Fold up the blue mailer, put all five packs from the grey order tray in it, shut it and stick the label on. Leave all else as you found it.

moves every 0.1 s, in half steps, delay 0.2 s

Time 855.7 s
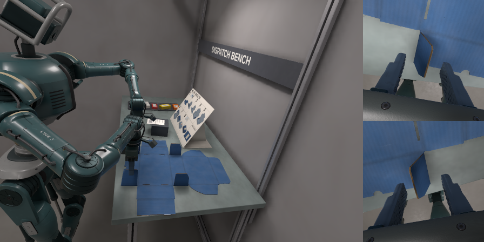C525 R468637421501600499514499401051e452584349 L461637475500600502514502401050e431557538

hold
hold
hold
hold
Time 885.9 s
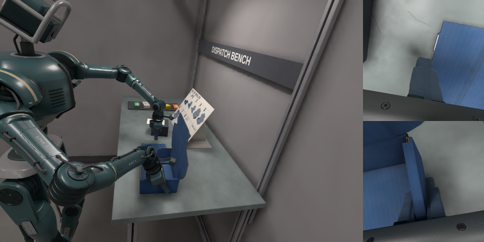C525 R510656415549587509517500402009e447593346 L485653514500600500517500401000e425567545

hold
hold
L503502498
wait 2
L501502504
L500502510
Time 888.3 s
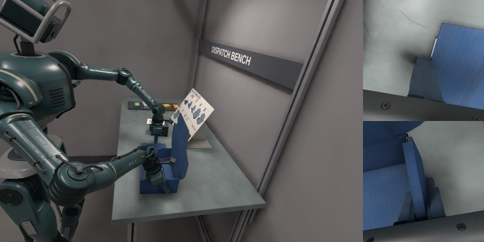C525 R510656414549587509518500402009e447592346 L486657512501600496517496401000e425570545

L507474480461500495500
L508474474460500493500e474504522
L508476471461502492500e476510518
L509482466462502493500
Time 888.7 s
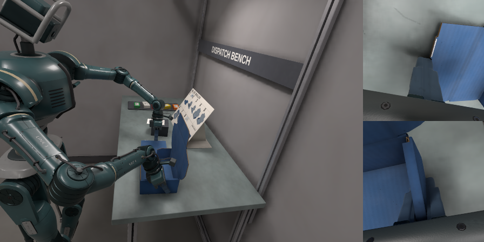C525 R510656414549587509518500402009e447592346 L486652510505596473517472405000e418572551

L509488463462500493500
L510492457466500495500
L511496459474500495500
L516502458480500497500
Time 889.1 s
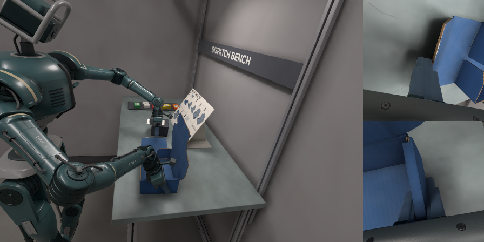C525 R510656414549587509518500402009e447592346 L487648503510584446514445417000e415576553

L518512461487500500500
L521524469
R500532493 L523534480497502500500
L519536495
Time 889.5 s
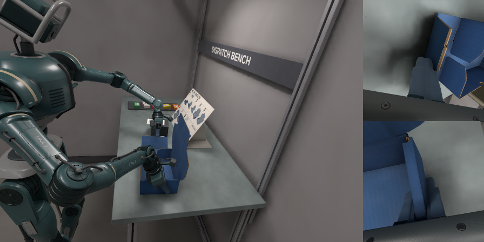C525 R510656414549587509517500401009e447592346 L489649497511578438514437423000e417581550

L516534501
L512522499
hold
hold
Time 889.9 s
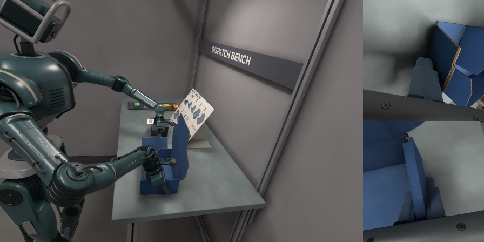C525 R510656414549587509517500401009e447592345 L493656496510578438513437424000e419585546

hold
hold
hold
L503502500
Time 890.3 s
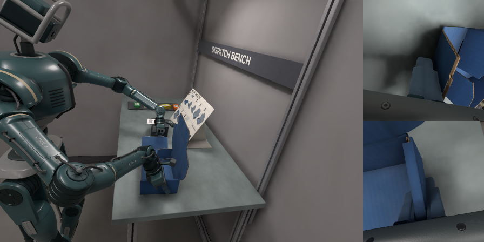C525 R510656414549587509517500401009e447592345 L493656496511578438513437423000e419585546

hold
L503502500
hold
hold
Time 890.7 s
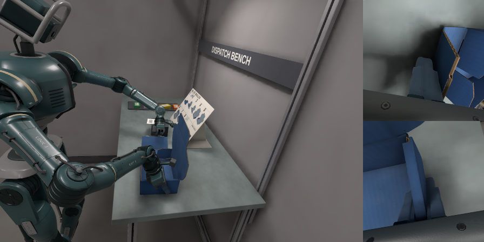C525 R510656414549587509517500401009e447592345 L493656496511578438513437423000e419585546

L508482497499498496540e497484510
L512464493498494491540
L514458485499488486540
L512462473500482480540
L514466462499478476540
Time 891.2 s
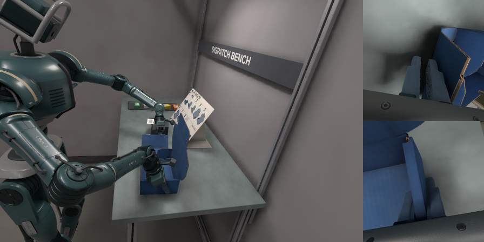C525 R510656414549587509517500401009e447592346 L494650495518576438512436424019e417581550

L513474455499478476540
L514484449500478477500
L514492449503480478500
L512496453504484482500e529462488
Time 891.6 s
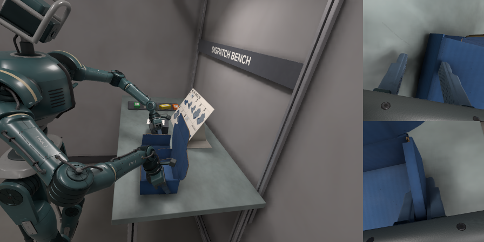C525 R510656414549587509517500401009e447592346 L496643485545570444513433427060e414577554

L509498458502488486500e522486486
L509500463502490489500e507518490
L515502471501492492500e503530490
L519500475501494494500e506530488
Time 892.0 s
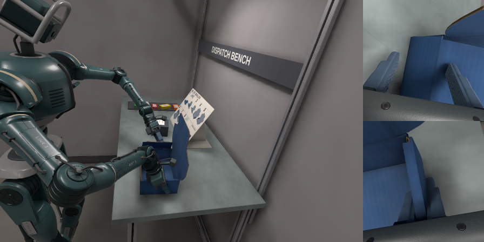C525 R510656414549587509517500401009e447592346 L498642477557565450512433427067e417574552

L516502485e506518491
L511506494
hold
hold
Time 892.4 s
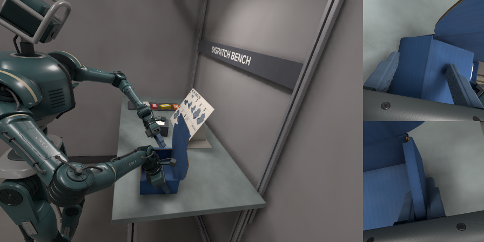C525 R510656414549587509517500401009e447592346 L499641474559564451512433427068e418578550

L506508495501500502462
L510510490
L510510490
L508510494
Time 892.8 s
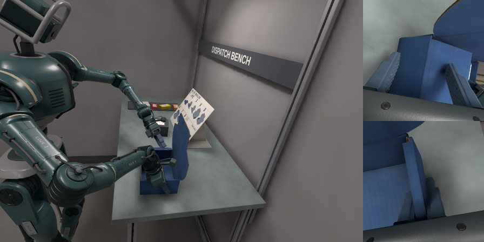C525 R510656414549587509517500401009e447592346 L500641472559563450511432427057e419579549

L507512500504498502500
L506512501508498504500
L505514496518500507500
L504516495528500507500
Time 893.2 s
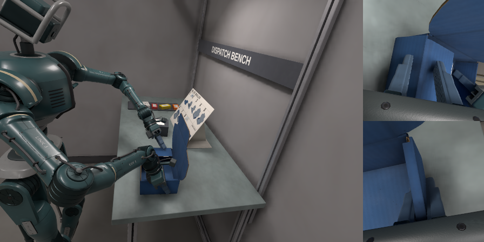C525 R510656414549587509517500401009e447592345 L500641472559565452512434426030e420579548

L504520495535500506500
L504524495537500509500
L504530495537500509500
L503532498539500508500
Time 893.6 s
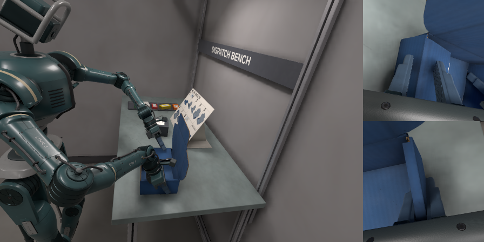C525 R510656414549587509517500401009e447592346 L501643471557576468514453413030e425577543

L503532498539500508500
L503536500538500511500e538492448
L503538500538500511500e538492444
L502538503537500509500e532498446
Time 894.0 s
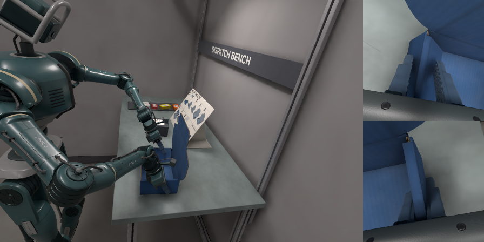C525 R510656414549587509517500401009e447592346 L501647470553585494516483403030e433575534

L502532503528500507500
L502526503519498505500
L501518504
L502508503504500502500
